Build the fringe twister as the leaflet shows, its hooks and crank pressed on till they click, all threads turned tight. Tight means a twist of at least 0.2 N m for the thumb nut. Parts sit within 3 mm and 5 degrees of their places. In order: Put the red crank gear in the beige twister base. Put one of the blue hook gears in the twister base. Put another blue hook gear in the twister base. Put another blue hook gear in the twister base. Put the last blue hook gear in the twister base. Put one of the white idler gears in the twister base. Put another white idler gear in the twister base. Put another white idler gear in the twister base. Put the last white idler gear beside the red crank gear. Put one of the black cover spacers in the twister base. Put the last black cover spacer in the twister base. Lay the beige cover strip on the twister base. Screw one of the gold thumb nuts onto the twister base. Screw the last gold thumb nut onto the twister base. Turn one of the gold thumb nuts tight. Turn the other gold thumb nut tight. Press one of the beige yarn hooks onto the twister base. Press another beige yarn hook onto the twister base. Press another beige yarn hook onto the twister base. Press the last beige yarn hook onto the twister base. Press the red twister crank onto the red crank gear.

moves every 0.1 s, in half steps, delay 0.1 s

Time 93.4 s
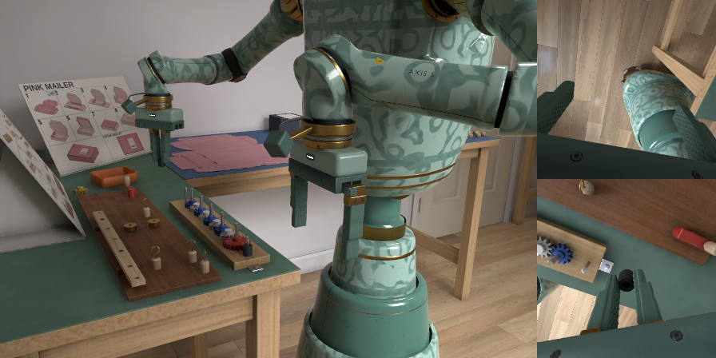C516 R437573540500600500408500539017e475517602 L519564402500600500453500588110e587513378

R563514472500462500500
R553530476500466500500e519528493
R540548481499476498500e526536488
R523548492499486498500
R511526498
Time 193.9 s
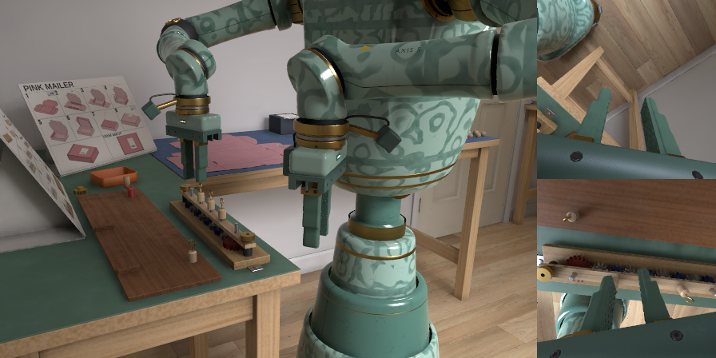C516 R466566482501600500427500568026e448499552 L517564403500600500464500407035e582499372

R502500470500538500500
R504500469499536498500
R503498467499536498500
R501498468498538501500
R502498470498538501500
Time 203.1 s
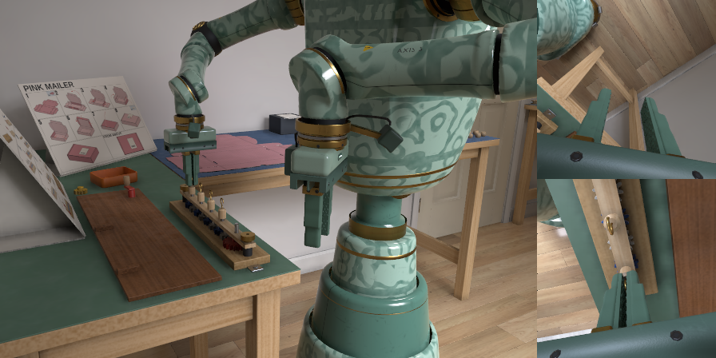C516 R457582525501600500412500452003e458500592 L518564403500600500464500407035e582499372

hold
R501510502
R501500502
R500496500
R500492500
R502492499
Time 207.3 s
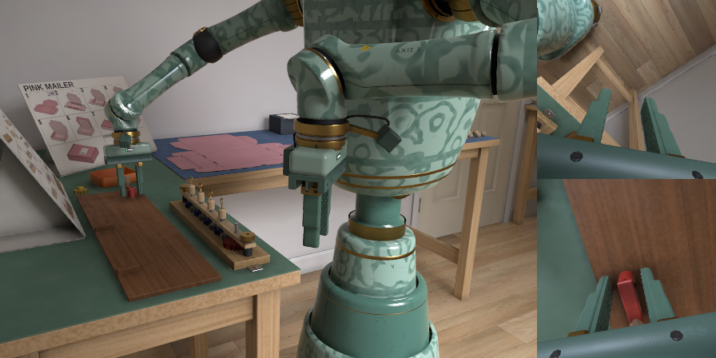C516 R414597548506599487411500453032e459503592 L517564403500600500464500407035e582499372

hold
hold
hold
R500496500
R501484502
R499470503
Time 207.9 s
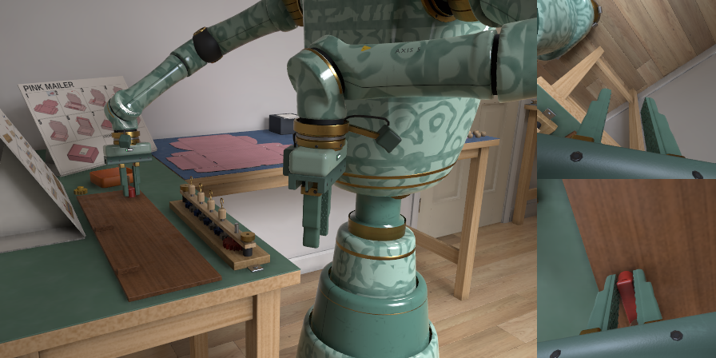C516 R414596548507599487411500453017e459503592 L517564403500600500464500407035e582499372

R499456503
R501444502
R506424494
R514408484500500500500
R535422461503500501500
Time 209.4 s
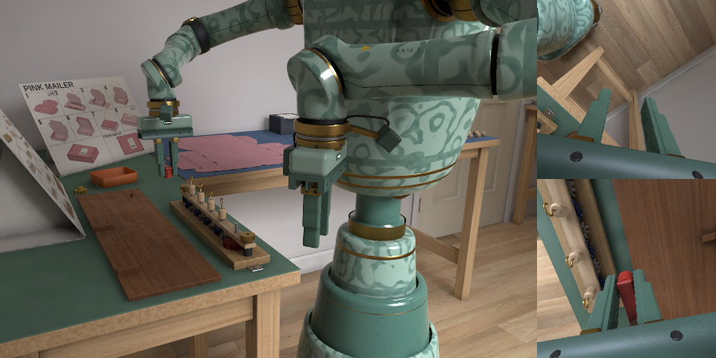C516 R448573508503600493412500453017e453497583 L517564403500600500464500407035e582499372

R572500416504500502500
R572498416
R572498416503500501500
R575500417503500501500
R573500418503500501500
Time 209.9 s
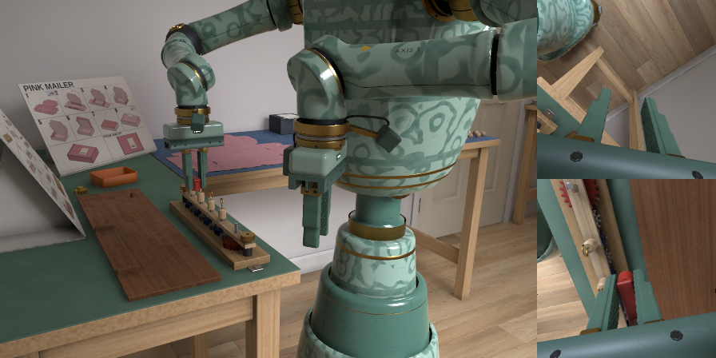C516 R467573486502600497412500453017e449502560 L517564403500600500464500407035e582499372

R572506419504498502500
R568518424
R548538446501500502500
R528552470
R512538490
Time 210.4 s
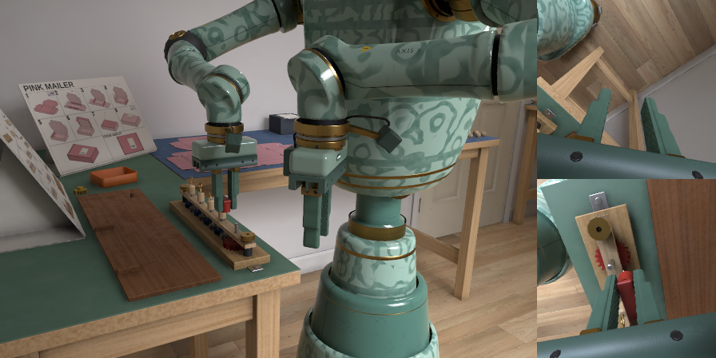C516 R482578468501600500412501452017e453507534 L517564403500600500464500407035e582499372

hold
R498502501
R498500501
R501500502
R506500506
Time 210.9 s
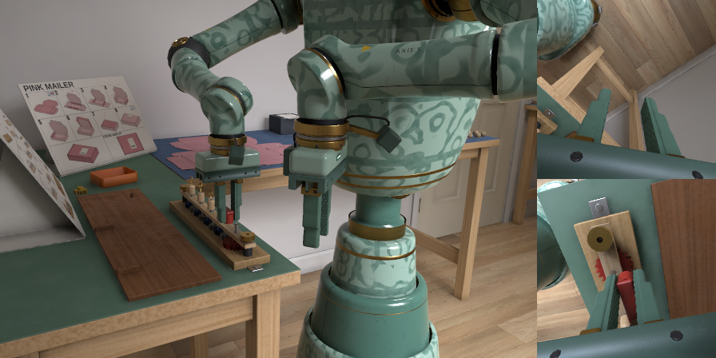C516 R483582467501600499412500452017e455510533 L517564403500600500464500407035e582499372

R512502511502500499500
R515502512
R514502510
R510504508
R506506506
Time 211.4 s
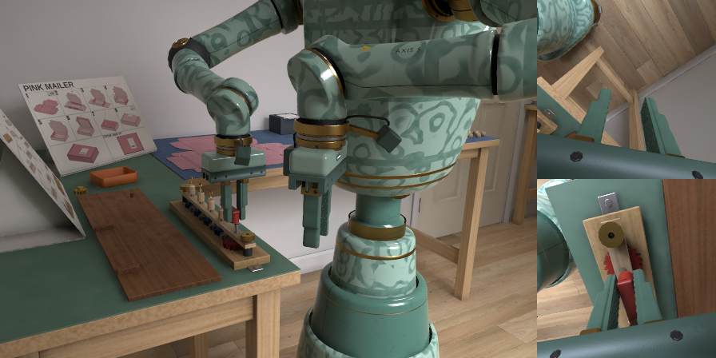C516 R486582469501600500412501452017e455511533 L517564403500600500464500407035e582499372

R502508503
R501512502
R500512500
R498514501501502502500
hold
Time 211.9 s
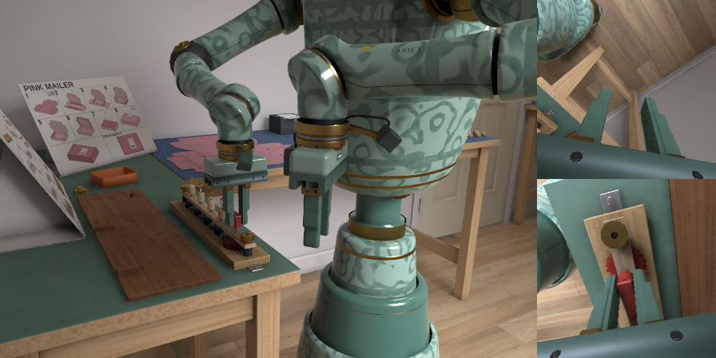C516 R487585470501600500412501452017e456512534 L518564403500600500464500407035e582499372

hold
hold
R500508500
R500514500
R498518501
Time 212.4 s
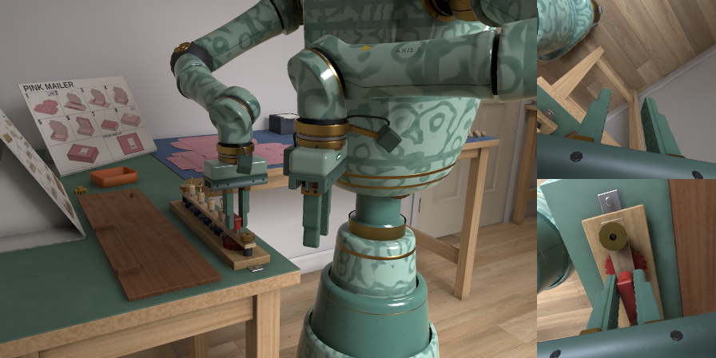C516 R487586470501600500412501453017e456513533 L518564403500600500464500407035e582499372

R498524501
R498526501
R498522501
hold
hold
R498508501
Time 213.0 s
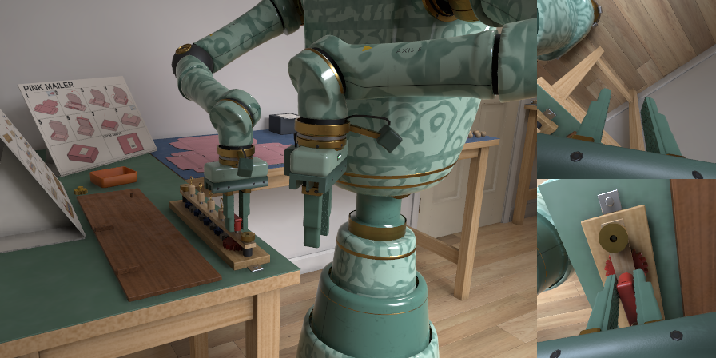C516 R487587470501600500412501453017e457514533 L518564403500600500464500407035e582499372

R498500501
R498496501
R498492501
R498492501
hold
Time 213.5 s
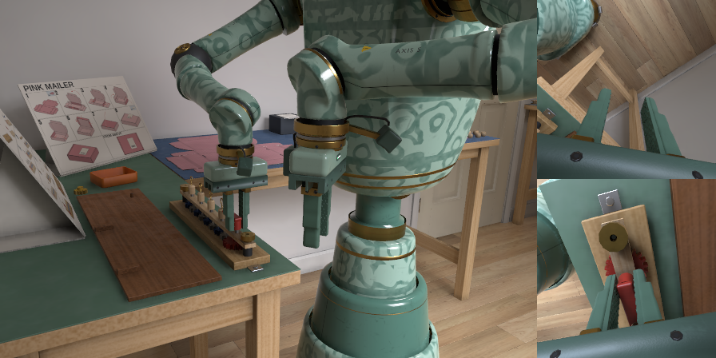C516 R487587470501600500412501453017e456513533 L517564403500600500464500407035e582499372

hold
R498494501500500500540
R498494501500500500540
R500494500500500500540
R500500500501500502514
R500500500
hold
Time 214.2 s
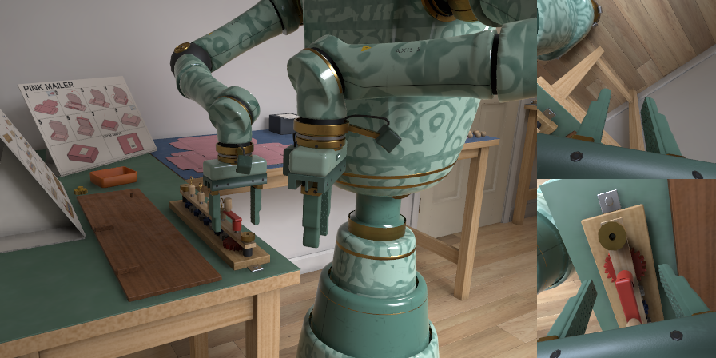C516 R486586470501600500412501453070e456513533 L517564403500600500464500407035e582499372

R503488501
R503468501
R498440504
R491414508499504498500
R479412523500512500500
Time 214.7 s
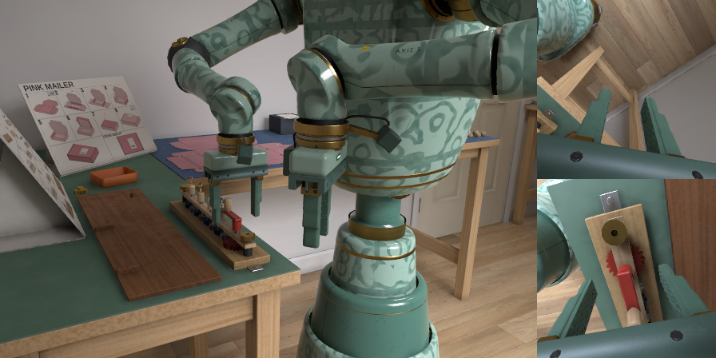C516 R486580470500600500412501453070e454509533 L517564403500600500464500407035e582499372

R459426543500524500500
R443446560502532499500
R437462569502536499500
R435470570502536499500
R435472570500536500500
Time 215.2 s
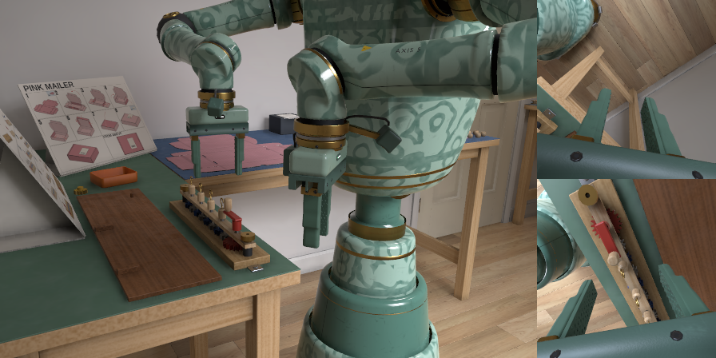C516 R476563481501600500404501473070e447495547 L517564403500600500464500407035e582499372

R438472566500536500500
R445478559502532499500
R461484544502522499500
R478490526503512501500
R490494511501506502500
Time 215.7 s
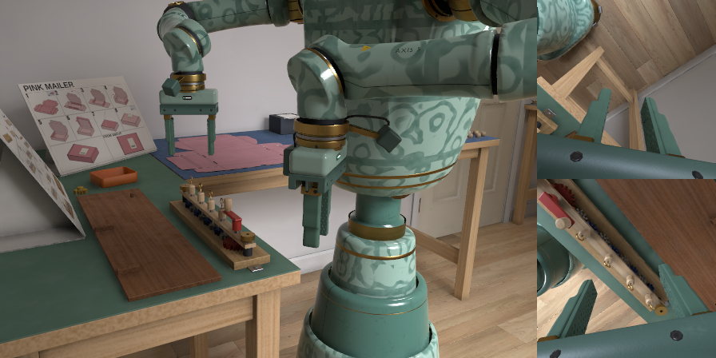C516 R461557497501600500400501501070e446489567 L517564403500600500464500407035e582499372

R497498502
hold
hold
hold
hold
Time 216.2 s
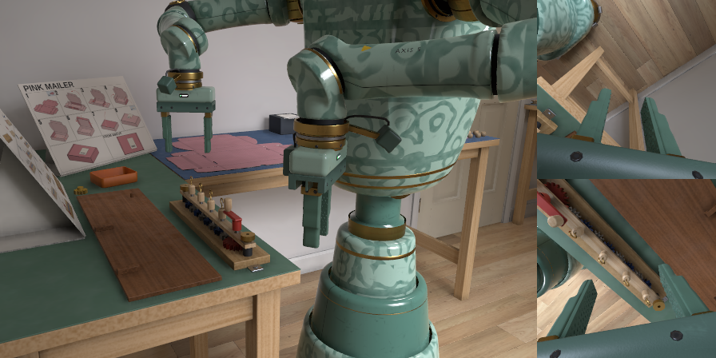C516 R460556498501600500400501503070e446488568 L517564403500600500464500407035e582499372

hold
hold
hold
hold
hold
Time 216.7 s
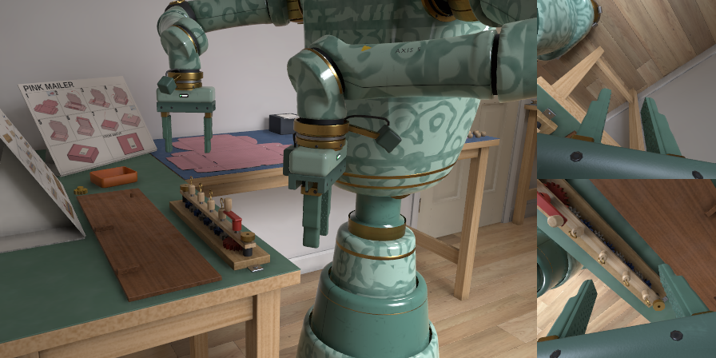C516 R460556498501600500400501503070e446488568 L517564403500600500464500407035e582499372

done
